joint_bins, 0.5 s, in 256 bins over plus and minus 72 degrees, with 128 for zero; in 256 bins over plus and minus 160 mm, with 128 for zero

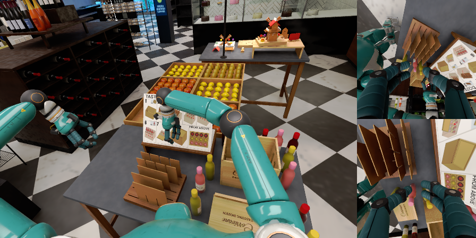R joints 111 25 -84 57 107 -92 82, 532 8 298, -1 -2 -100, 88 -47 0, 18, tips 0 -18 146, 12 17 147, -12 17 147. L joints 114 91 -90 88 -42 89 23, 435 316 427, 1 -49 -87, 100 1 1, 26, tips 0 22 146, 12 -21 147, -12 -21 147. Torso joints 485. Base. Camera -93 -72 902, 79 5 -61, -2 -99 -11

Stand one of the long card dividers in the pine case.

128 128 128 129 128 128 128 35 128 128 128 128 128 128 128 128 128 128 128 128 128 128 128 128 52 128 128 128 128 128 128 128 128 128 128 146 172 136
